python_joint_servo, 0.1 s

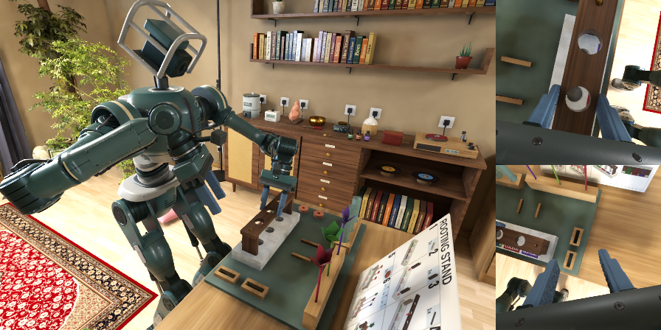R joints 75 67 -50 114 -93 90 17, 471 -281 294, 41 22 -88, 47 -88 0, 54. L joints 58 19 -56 92 -109 90 -30, 474 -3 124, 0 -41 -91, -100 0 0, 49. Torso joints 370. Base. Camera 805 -710 616, -47 79 -40, 85 52 2
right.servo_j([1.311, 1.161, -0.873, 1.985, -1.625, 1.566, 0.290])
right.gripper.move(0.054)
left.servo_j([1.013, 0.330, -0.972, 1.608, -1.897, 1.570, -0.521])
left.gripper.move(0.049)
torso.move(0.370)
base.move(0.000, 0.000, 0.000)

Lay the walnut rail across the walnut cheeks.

left.servo_j([1.012, 0.331, -0.973, 1.608, -1.898, 1.569, -0.522])
left.gripper.move(0.070)
